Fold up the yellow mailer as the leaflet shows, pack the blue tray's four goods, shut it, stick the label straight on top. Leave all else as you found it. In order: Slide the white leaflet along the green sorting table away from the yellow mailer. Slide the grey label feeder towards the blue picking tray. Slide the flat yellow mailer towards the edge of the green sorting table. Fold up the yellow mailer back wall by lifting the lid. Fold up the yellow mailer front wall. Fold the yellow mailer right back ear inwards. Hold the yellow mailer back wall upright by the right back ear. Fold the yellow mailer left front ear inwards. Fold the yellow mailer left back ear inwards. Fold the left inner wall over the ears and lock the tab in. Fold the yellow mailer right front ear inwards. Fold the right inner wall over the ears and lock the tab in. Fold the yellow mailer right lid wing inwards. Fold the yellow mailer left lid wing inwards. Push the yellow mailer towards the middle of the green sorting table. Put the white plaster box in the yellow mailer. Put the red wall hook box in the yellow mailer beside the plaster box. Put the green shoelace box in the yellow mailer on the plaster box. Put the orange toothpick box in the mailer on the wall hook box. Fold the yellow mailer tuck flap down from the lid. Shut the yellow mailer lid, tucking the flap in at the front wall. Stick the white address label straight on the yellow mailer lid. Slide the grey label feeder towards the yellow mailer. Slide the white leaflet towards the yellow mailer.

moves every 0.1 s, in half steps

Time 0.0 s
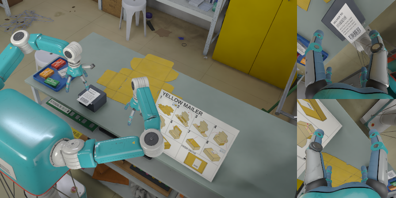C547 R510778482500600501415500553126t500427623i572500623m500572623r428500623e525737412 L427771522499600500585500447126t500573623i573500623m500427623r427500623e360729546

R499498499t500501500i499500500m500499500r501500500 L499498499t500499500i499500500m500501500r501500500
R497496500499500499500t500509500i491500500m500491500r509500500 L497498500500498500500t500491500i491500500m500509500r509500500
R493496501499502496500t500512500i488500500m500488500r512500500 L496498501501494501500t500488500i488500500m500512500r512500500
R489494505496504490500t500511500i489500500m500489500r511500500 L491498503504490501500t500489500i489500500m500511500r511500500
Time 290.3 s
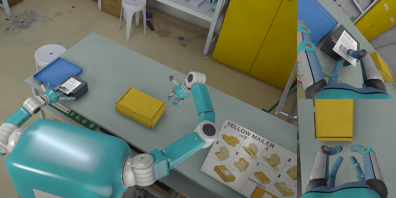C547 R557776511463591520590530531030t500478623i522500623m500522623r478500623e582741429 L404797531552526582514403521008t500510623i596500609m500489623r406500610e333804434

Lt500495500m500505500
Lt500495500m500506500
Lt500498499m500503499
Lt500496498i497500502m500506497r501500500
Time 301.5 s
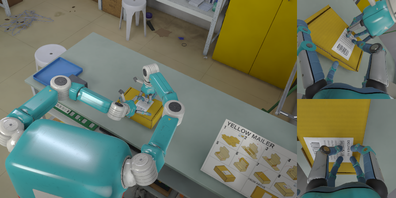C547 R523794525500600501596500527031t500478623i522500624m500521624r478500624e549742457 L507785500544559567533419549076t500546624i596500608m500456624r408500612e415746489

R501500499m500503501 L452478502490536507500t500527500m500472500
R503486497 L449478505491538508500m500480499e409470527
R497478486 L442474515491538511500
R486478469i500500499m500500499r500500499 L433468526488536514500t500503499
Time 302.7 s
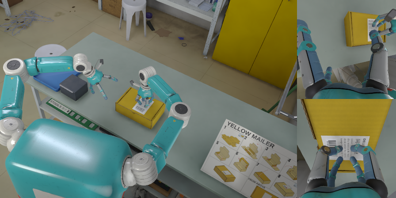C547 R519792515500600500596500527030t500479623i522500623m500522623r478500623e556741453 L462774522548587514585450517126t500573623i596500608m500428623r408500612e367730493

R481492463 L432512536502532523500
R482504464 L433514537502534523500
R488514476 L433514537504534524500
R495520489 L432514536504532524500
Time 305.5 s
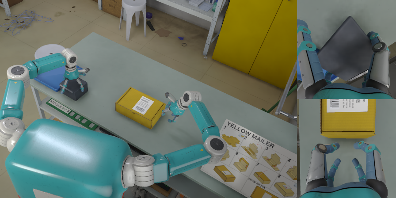C547 R552791497460589522589533531050t500468623i532500623m500532623r468500623e590748414 L415803549500600500584500446121t500568623i596500608m500433624r408500612e367741494

R490554504 Lt500500501m500500501
R487544504500500500500 Lt500486503i498500502m500518503r498500498
R486530505 L499498499500502500500t500470503i495500504m500536501r501500500
R483514508 Lt500464501i495500504m500548496r503500502
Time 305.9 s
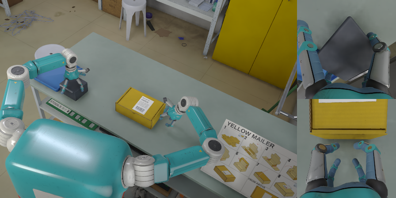C547 R550802498459588523589533532050t500468623i532500623m500532623r468500623e589753415 L415803548500600500584500445115t500565623i595500610m500437624r409500613e367741494

R479504510 L497498500i495500504m500549496r503500503
R477498511 L506498494500500500500i495500504r502500502
R477496511 L519498488t500468501i495500504r501500501
R479496510 L539498477t500469501i494500504r502500501
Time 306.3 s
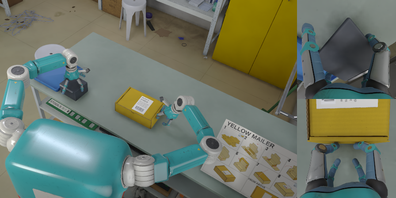C547 R545803501459588523589533531050t500468623i531500623m500532623r468500623e588754419 L416803548500600500584500446114t500562624i589500615m500435623r413500616e368741494

R479496510 L560498464t500472501i494500504
R480498508 L576498454t500472500m500552497
R479498510 L577498453500500500500i495500503r503500502
R481498510 L574498456r504500503
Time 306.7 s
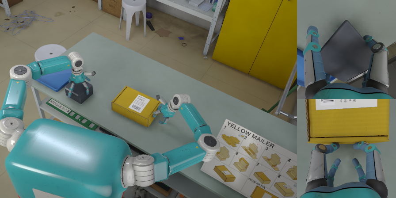C547 R541803503459588523589533531050t500469623i531500623m500532623r468500623e586754422 L426803541501600499584499446114t500558625i583500619m500431622r416500618e371741495

R483498508 L567498460
R490498504 L569498459i498500501r501500500e537494503
R497498500 L571498456r498500499e544492505
L566498459
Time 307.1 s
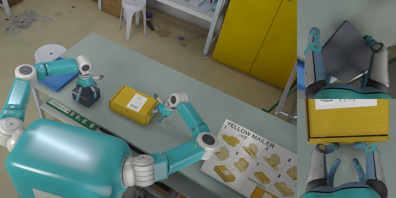C547 R538804505459588523589533531050t500469623i531500623m500532623r468500623e585755424 L438803535501600499585499447114t500558625i580500620m500431622r417500619e377740496

L559498463
L541498471
Ri501500500
hold
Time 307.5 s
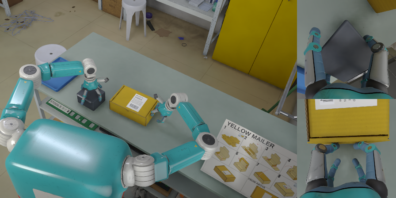C547 R538804505459588523589533532050t500469623i531500623m500532623r468500623e585755424 L444803531501600499585499447114t500558625i580500620m500431622r416500618e381740496

L513498490
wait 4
R503496497
hold
R503498497
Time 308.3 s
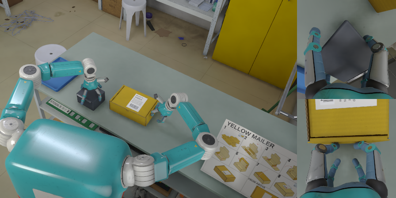C547 R539803505459588523589533532050t500469623i532500623m500532623r468500623e585755424 L444803531501600499585499447114t500558625i580500620m500431622r416500618e381740496

hold
hold
R510482493 L521498485
R520466489t500498500i502500500m500502500r498500500 L526498481
R530450482499504499500 L530498479
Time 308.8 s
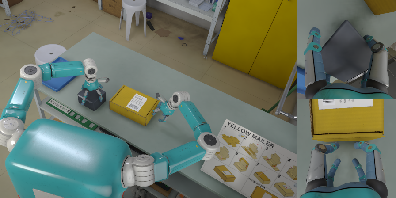C547 R541800504459588523589533531051t500468623i532500623m500532623r468500623e586753422 L445803530501600499585499447114t500558625i580500620m500431622r416500618e382740496

R531444478494510497500i501500500 L524498482t500480500i499500500m500540502
R531446475492520494500 L517496486t500493501m500514504
R531454475487528493500 L510498490t500501500i501500500m500499500
R530458474486530491500 L503496494t500503500i501500500m500499500
